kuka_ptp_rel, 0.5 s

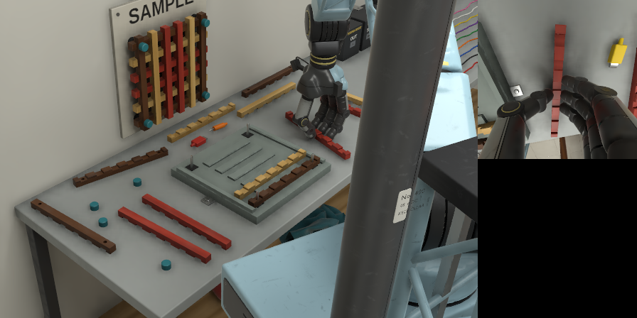R joints 24 49 -1 96 -3 34 62, 707 -299 869, 1 -4 -100, 11 -99 4, 11, tips 0 -19 176, 30 15 178, 0 15 178, -30 15 178. Torso joints 559. Camera -377 513 1676, 73 -40 -56, -47 -88 2

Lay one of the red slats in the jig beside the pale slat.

PTP_REL {A1 1.19, A2 -5.10, A3 3.00, A4 2.46, A5 -3.43, A6 2.59, A7 -4.79}
GRIP(0.0)
